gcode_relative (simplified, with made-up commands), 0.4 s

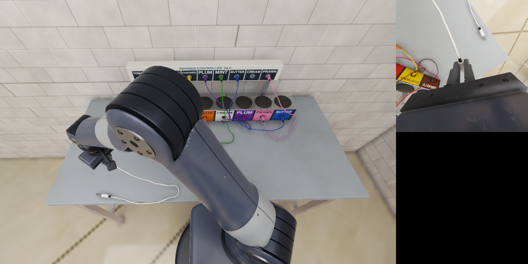R 305 492 973, 11 21 -97, -87 49 1, 12. Base. Head 0 55. Camera 13 155 1571, 57 0 -82, 0 -100 0

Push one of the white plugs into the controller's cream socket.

G91 G1 X24.4 Y-82.9 Z70.4 A-0.4 B0.0 C0.0 S0.1
